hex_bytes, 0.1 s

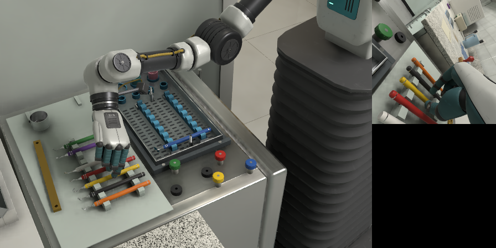R -184 856 804, -22 93 -30, 47 -17 -86, 5, tips 15 33 125, 16 61 125, 6 43 74, -10 40 65, -21 39 59. Base. Camera 901, -1 67 75, 100 1 0

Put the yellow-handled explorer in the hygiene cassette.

8147F9832800800800F33800800800800800800800800800800800800800800800800800800
